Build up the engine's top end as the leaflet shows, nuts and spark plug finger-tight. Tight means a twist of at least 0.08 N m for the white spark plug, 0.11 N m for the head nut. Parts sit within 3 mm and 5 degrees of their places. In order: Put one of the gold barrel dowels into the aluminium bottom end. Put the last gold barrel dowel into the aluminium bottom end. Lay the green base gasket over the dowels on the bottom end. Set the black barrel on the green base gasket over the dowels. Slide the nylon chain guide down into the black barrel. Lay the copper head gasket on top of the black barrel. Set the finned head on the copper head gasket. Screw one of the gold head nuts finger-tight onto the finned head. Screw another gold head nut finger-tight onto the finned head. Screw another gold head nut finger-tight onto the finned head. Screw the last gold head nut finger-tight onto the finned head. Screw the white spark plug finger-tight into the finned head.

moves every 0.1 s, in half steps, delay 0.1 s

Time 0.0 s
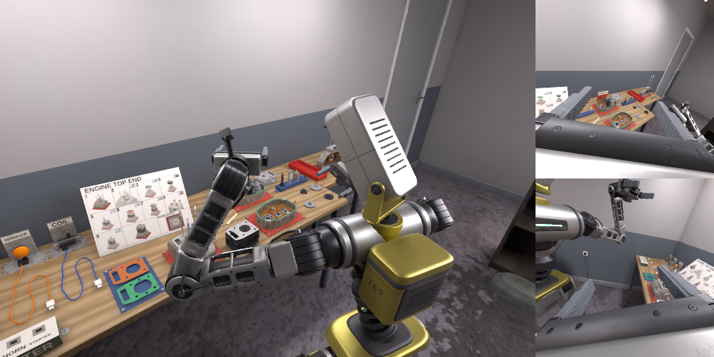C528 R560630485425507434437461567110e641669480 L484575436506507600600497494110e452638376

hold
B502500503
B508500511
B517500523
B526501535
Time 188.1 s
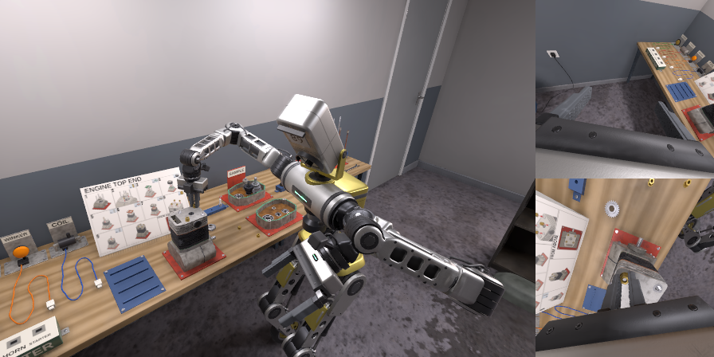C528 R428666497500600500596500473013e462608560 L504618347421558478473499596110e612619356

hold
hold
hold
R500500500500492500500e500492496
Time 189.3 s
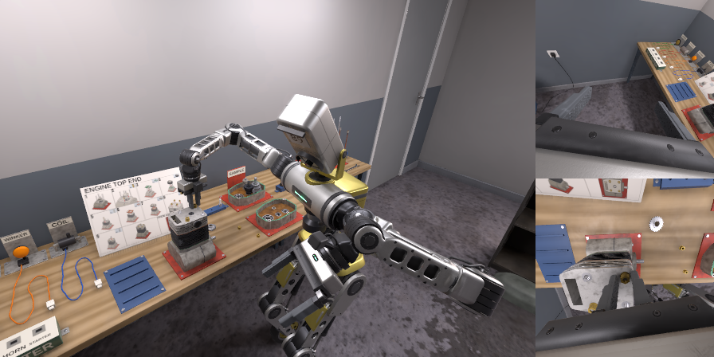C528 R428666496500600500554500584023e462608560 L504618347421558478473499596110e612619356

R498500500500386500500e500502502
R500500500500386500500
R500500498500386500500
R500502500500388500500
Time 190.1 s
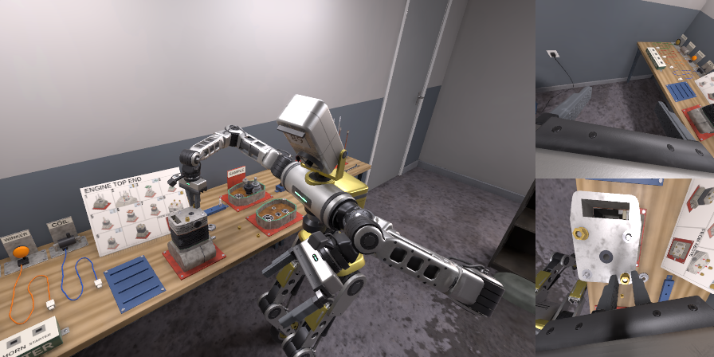C528 R428666496500600500410500544023e462611560 L504618347421558478473499596110e612619356

R500500500500386500500e500498500
R500500500500386500500
R500500500500388500500
R500500500500396500500
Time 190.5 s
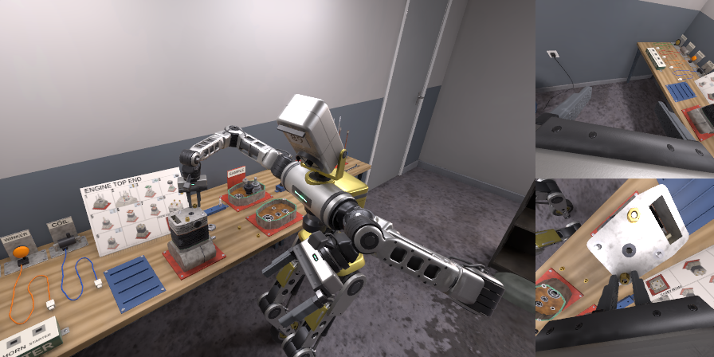C528 R428666496500600500407500463023e461611560 L504618347421557478473499596110e612619356

R500500500500432500500
hold
hold
hold
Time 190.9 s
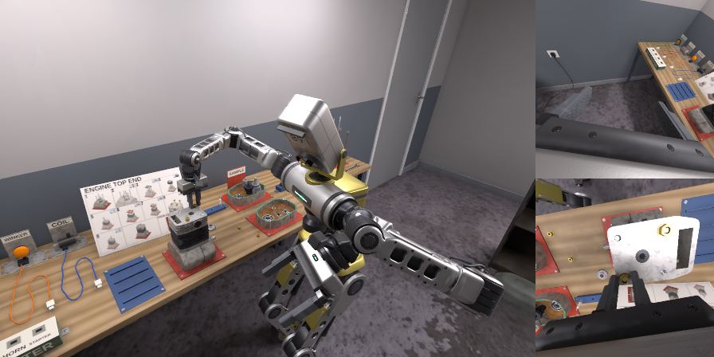C528 R428666496500600500429500430023e461612560 L504618347421558478473499596110e612619356

R500500500500500500477
hold
hold
hold
R500500500500524500500
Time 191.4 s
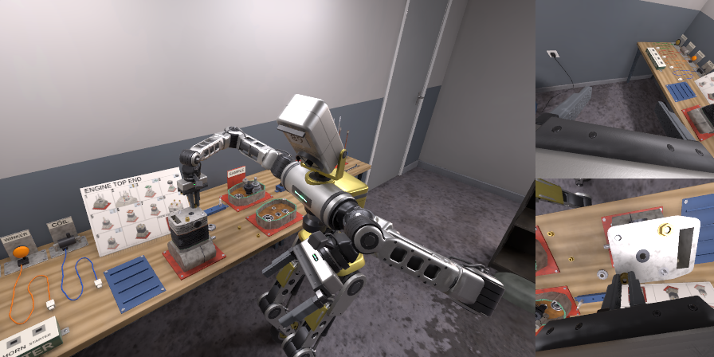C528 R428666496500600500429501430013e461612560 L504618347421558478473499596110e612619356

R500500500500568500500e502492500
R500500500500600500500
R500500500500610500500
R500500500500612500500
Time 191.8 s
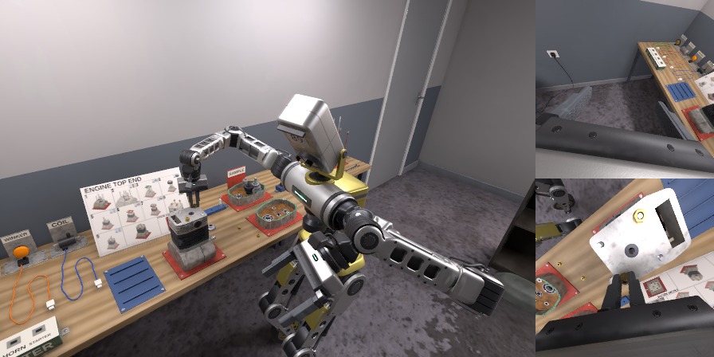C528 R428666496500600500403500475013e461611560 L504618347421558478473499596110e612618356

R500500500500612500500e502492500
R500500500500610500500
R500500500500610500500
R500500500500612500500
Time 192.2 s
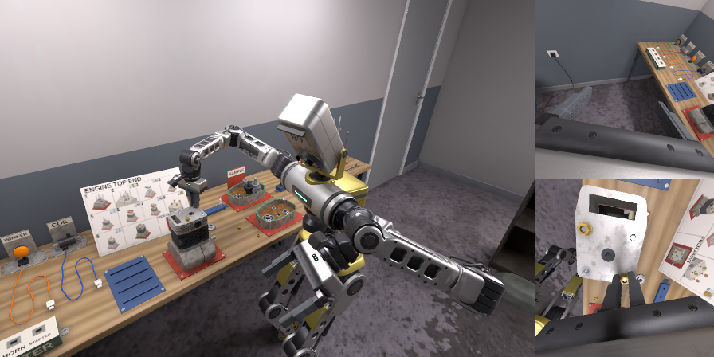C528 R428666496500600500416500554013e462610560 L504618347421558478473499596110e612618356

R500500500500612500500e502492498
R500500500500612500500
R500500500500610500500
R500500500500610500500
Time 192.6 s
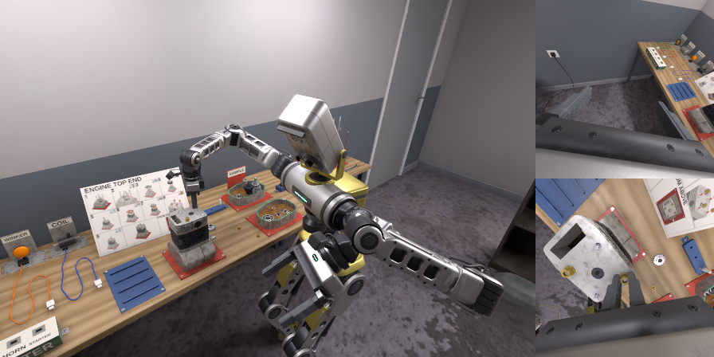C528 R428667497500600500482500598013e462610560 L504618347421558478473499596110e612619356

R500500500500612500500e500492498
R500500500500612498500
R500500500500612498500
R500500500500586500500
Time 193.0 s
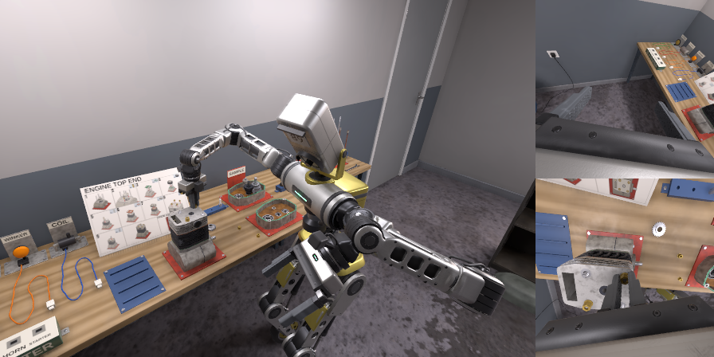C528 R428667497500600500560500580013e462609560 L504618347421557478473499596110e612618356

R500500500500542500500
R500500500500512500500
hold
hold
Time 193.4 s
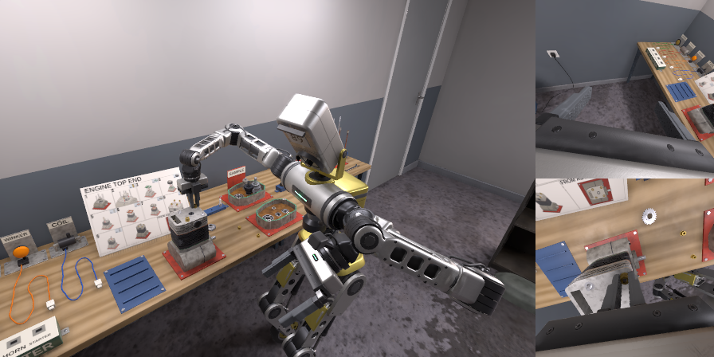C528 R428667497500600500580500560013e462609560 L504618347421558478473499596110e612618356

R500500500500546500500e502492498
R500500500500590500500
R500500500500608500500
R500500500500604500500
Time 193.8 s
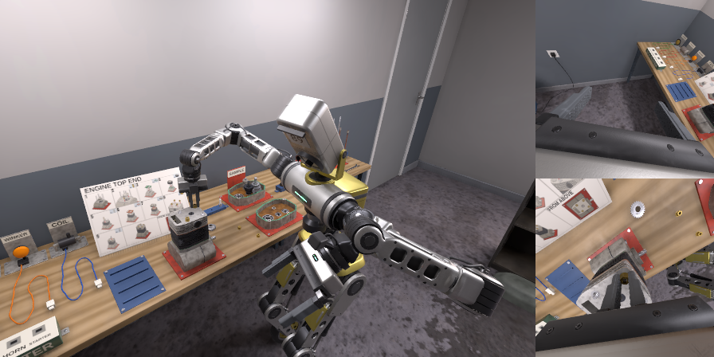C528 R428667497500600500597500523014e462608560 L504618347421558478473499596110e612619356

R500500500500568500500
hold
hold
hold
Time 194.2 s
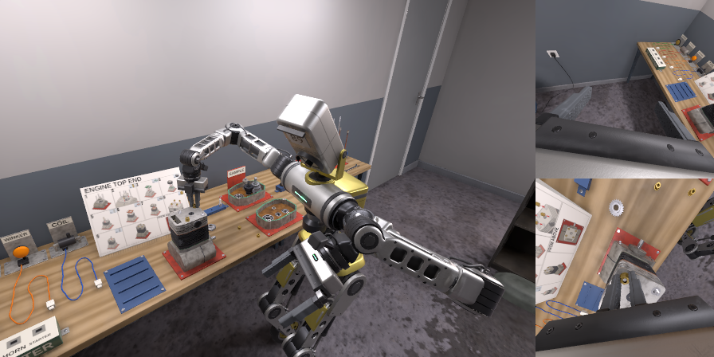C528 R428667497500600500599500484015e462608560 L504618347421558478473499596110e612619356

R500500500500500500515
hold
hold
hold
R500490500
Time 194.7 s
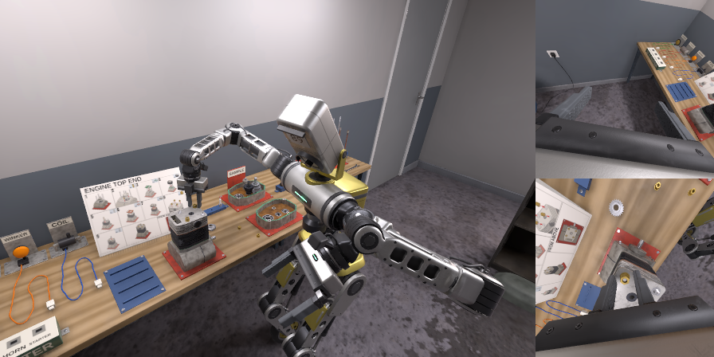C528 R428667497500600500599500484030e462608560 L504618347421558478473499596110e612619356

R500468500e504484498
R500462500500484500500
R500474500500458500500
R502488500500436500500
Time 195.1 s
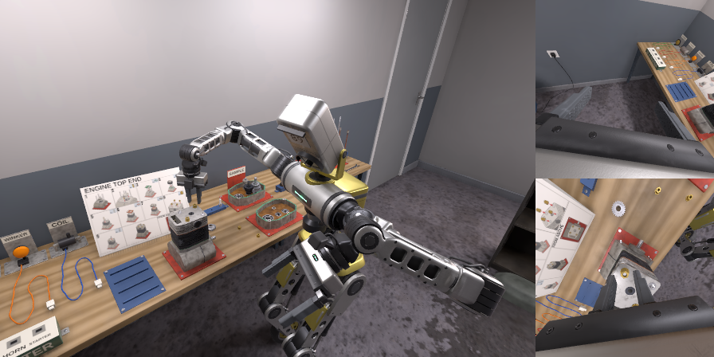C528 R428661497500600500600500492030e463606560 L504618347421557478473499596110e612618356

R502494500500422500500
R504494500500418500500
R504494500500416500500e500500500
R504492500500416500500
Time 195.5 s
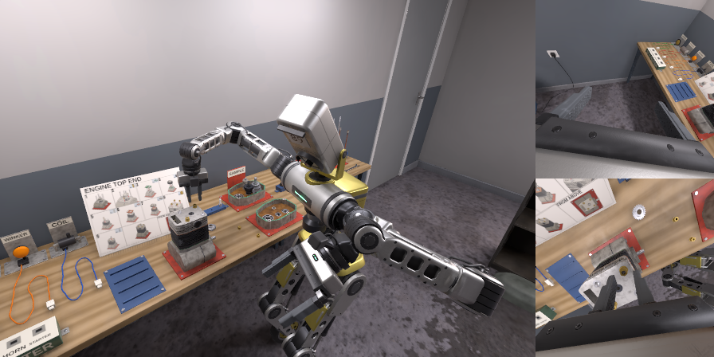C528 R429659497500600500588500547030e463607560 L504618347421558478473499596110e612619356

R504492500500416500500
R504494500500416500500
R504494500500416500500
R506492500500416500500e502498502
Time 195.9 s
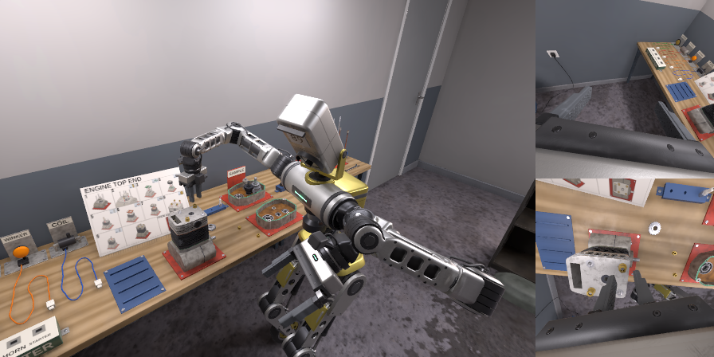C528 R430658497500600500544500590030e463607560 L504618347421558478473499596110e612618356

R506490502500416500500e504496502
R504490502500416500500e502500502
R504492500500416500500e502502504
R504492500500416500500e500502502
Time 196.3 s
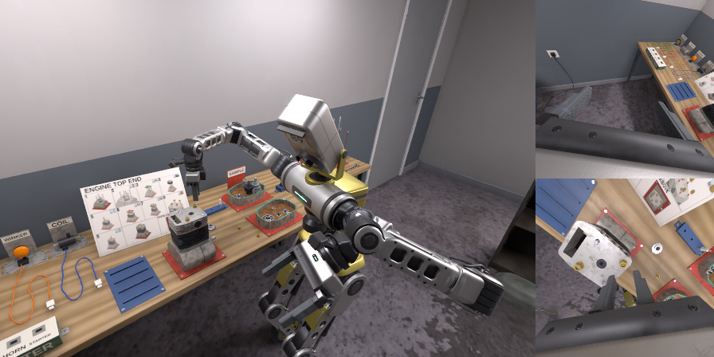C528 R431656497500600500483500599030e463607561 L504618347421558478473499596110e612619356

R506490500500416500500e502502504
R504490502500416500500e502500502
R504490502500416500500
R504490500500424500500
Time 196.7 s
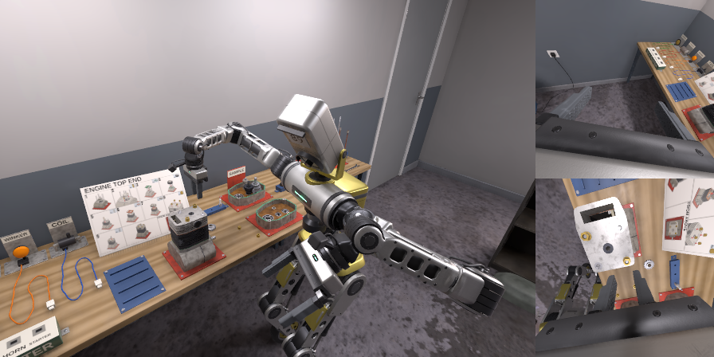C528 R432654497500600500429500570030e463607561 L504618347421558478473499596110e612618356

R502494500500438500500
R500498500500460500500
hold
R500500500500496500500
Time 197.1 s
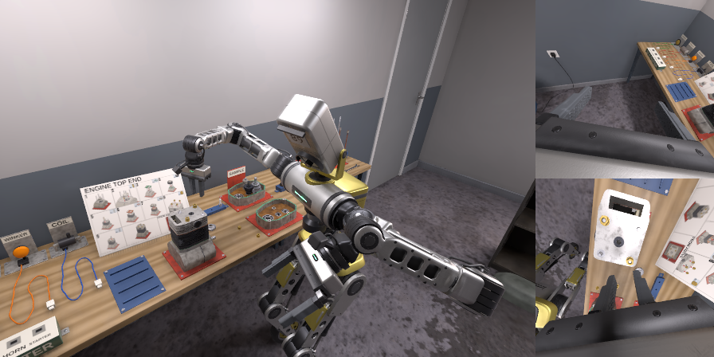C528 R432653497500600500408500538030e463608561 L504618347421558478473499596110e612619356

hold
hold
B496500496
B484500487
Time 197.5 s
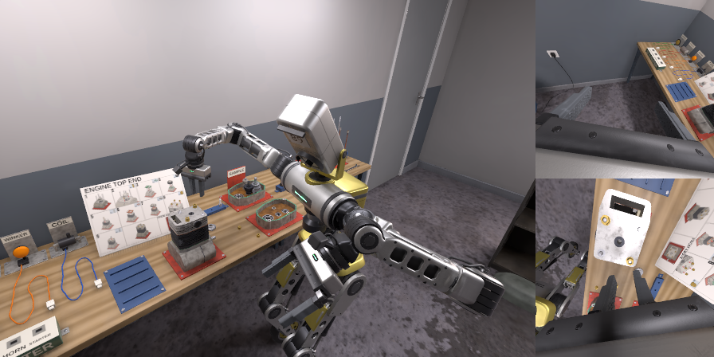C528 R432653497500600500407500537030e463608561 L504618347421558478473499596110e612619356

B469501474
R506498506 L504496504 B455501463
B447502457
B446502457
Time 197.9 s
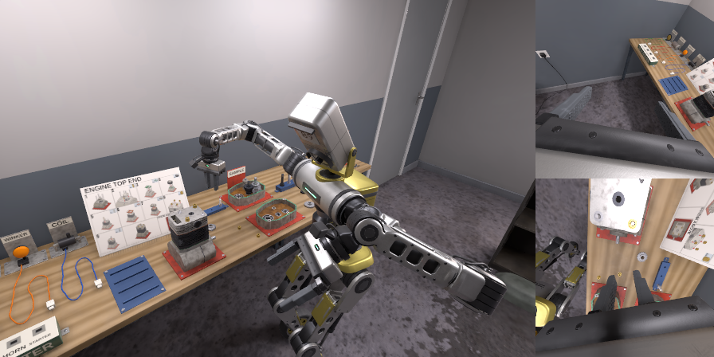C528 R448653514500600500411500545030e480608573 L507618359420558485481499598110e614619357

L500500500 B453502462
B465501472
B482500485
R496500496 L498502496
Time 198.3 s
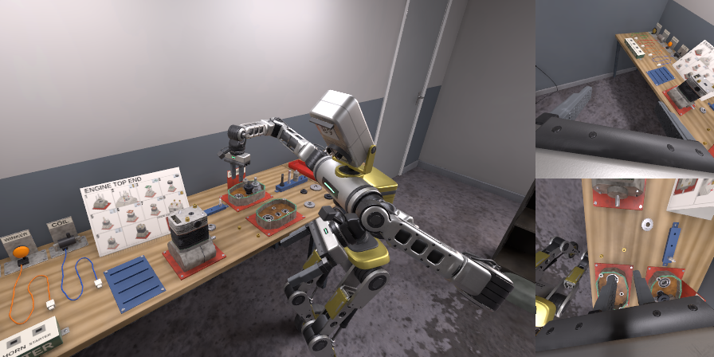C528 R470652533500600500416500554030e511608589 L513618372418557493491500600110e619619359

R494502496
L498502498
hold
hold
